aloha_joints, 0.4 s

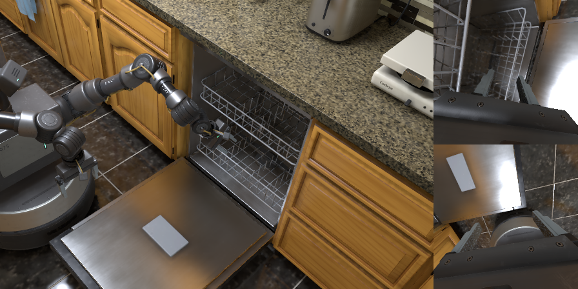R joints 155 -12 -133 86 -27 66 -158, 455 41 376, 0 0 -100, 0 -100 0, 110. L joints -43 144 27 75 -69 3 111, 621 605 300, 30 56 -78, 0 -81 -58, 49. Torso joints 25. Camera 1345 -335 1570, -44 52 -73, 71 70 8
[-0.754, 2.515, 0.473, 1.317, -1.204, 0.059, 1.938, 0.45, 2.708, -0.206, -2.319, 1.499, -0.474, 1.159, -2.754, 1.00, 0.025]

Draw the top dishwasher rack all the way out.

[-0.661, 2.557, 0.432, 1.063, -1.194, 0.223, 1.696, 0.45, 2.708, -0.206, -2.319, 1.499, -0.474, 1.159, -2.754, 1.00, 0.025]
